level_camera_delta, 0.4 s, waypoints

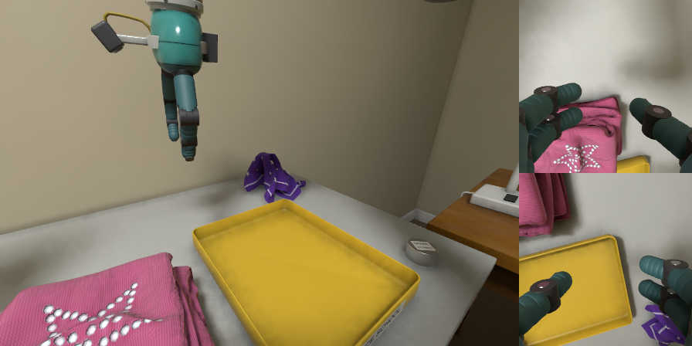R -107 61 309, -9 99 13, -41 -16 90, 57, tips 0 -38 145, 12 37 147, -12 37 147. L -322 54 62, -10 98 16, -41 -18 89, 40, tips 0 30 145, 12 -28 147, -12 -27 147. Base. Head -34 20. Camera 279, 0 34 94, 100 0 0

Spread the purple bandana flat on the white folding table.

R523507538500500499484t500510499i500491499m500492499 L501500500500500500501t500501500i500500500m500500500 B500500500 E498498
